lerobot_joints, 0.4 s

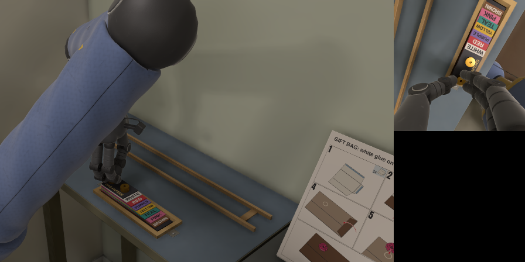R joints 146 21 -112 131 -55 38 -15, 484 4 55, 1 -1 -100, -80 -60 0, 8, tips 0 -16 176, 15 10 178, -15 18 178. Torso joints 386. Base. Camera 90 -1007 775, 46 74 -48, 86 -51 4
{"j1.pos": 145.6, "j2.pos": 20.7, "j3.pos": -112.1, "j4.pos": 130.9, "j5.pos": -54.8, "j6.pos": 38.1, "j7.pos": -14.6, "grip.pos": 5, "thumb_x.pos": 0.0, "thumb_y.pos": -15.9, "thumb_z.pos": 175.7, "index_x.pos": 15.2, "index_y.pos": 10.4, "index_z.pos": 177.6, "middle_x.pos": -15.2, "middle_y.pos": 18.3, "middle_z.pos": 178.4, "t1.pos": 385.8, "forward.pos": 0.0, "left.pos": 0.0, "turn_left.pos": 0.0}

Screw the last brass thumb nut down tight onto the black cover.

{"j1.pos": 143.9, "j2.pos": 21.4, "j3.pos": -110.1, "j4.pos": 131.1, "j5.pos": -57.2, "j6.pos": 37.7, "j7.pos": 30.3, "grip.pos": 0, "thumb_x.pos": 0.0, "thumb_y.pos": -13.3, "thumb_z.pos": 175.2, "index_x.pos": 15.2, "index_y.pos": 7.9, "index_z.pos": 176.8, "middle_x.pos": -15.2, "middle_y.pos": 13.9, "middle_z.pos": 176.8, "t1.pos": 386.1, "forward.pos": 0.0, "left.pos": 0.0, "turn_left.pos": 0.0}
